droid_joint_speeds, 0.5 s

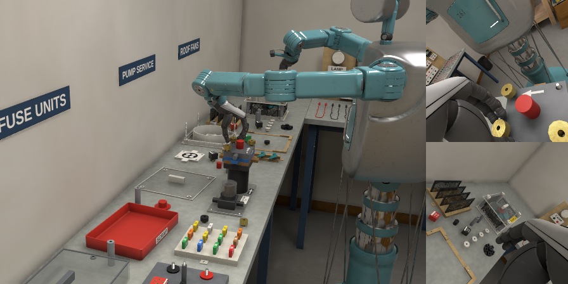R joints 111 62 -99 123 70 -115 129, 427 -361 270, 0 0 -100, 26 -97 0, 96, tips 15 -12 123, 24 105 124, 6 106 125. L joints 93 23 -97 51 128 -96 -112, 514 165 177, -1 -1 -100, 76 65 -1, 30, tips 15 -25 124, 24 -69 126, 7 -70 125. Torso joints 327. Base. Camera 166 1733 699, 25 -92 -32, -96 -27 4

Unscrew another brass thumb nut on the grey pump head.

[0.00, 0.00, 0.00, 0.00, 0.00, 0.00, 0.00, 0.00, 0.000, 0.000, 0.000, 0.000, 0.000, 0.000, 0.000, 0.000, 0.000, 0.00, -0.28, -0.04, -0.33, -0.19, -0.36, -0.64, 0.79, -0.001, -0.005, 0.000, 0.000, 0.012, 0.000, 0.001, 0.013, 0.001, 0.000, 0.000, 0.000, 0.000]
